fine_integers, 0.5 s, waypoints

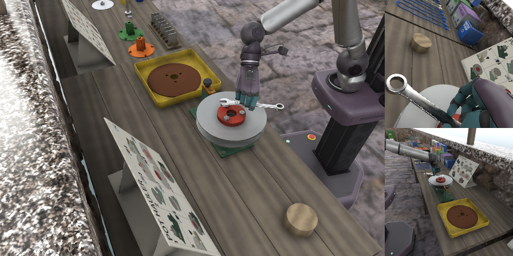R 549 163 952, 0 5 -100, 33 94 5, 6, tips 18 30 107, 18 57 108, 7 44 66, -10 42 59, -22 40 53. Base. Camera 916 873 1674, -16 -66 -73, -98 22 1
54945,16258,95154,-5175,-30860,-770,583,1757,2975,10678,1837,5710,10828,677,4406,6591,-976,4205,5867,-2177,4024,5313,0,0,0

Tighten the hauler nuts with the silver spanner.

53109,10285,95241,1629,-30930,-652,0,1676,3130,10548,1941,5129,10528,674,4394,6541,-984,4209,5866,-2112,4095,5244,-2,2,3
